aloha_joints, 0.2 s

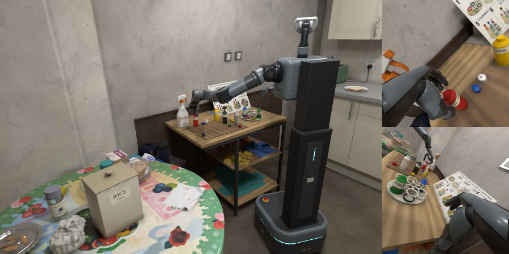R joints 55 26 -22 38 92 -72 -78, 706 -161 135, 7 28 -96, 26 92 29, 96, tips 17 -13 122, 29 106 123, 6 107 125, -18 107 121. L joints -3 67 -7 87 61 -43 10, 532 580 117, 1 0 -100, -99 -13 -1, 52, tips 16 -12 124, 27 -81 125, 6 -79 125, -13 -40 66. Torso joints 745. Base. Camera -1325 985 762, 91 -18 -37, -21 -98 -5
[-0.045, 1.173, -0.116, 1.522, 1.066, -0.748, 0.175, 0.54, 0.016, -0.012, 0.124, 0.027, -0.081, 0.125, 0.006, -0.079, 0.125, -0.013, -0.040, 0.066, 0.961, 0.454, -0.383, 0.669, 1.606, -1.255, -1.356, 1.00, 0.017, -0.013, 0.122, 0.029, 0.106, 0.123, 0.006, 0.107, 0.125, -0.018, 0.107, 0.121, 0.745, 0.000, 0.000, 0.000]

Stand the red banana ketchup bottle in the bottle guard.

[-0.024, 1.136, -0.149, 1.481, 1.042, -0.719, 0.161, 0.46, 0.016, -0.016, 0.124, 0.027, -0.076, 0.125, 0.006, -0.073, 0.125, -0.013, -0.040, 0.066, 0.960, 0.455, -0.383, 0.670, 1.606, -1.255, -1.355, 0.99, 0.017, -0.013, 0.122, 0.029, 0.106, 0.123, 0.006, 0.107, 0.125, -0.018, 0.107, 0.121, 0.745, 0.000, 0.000, 0.000]
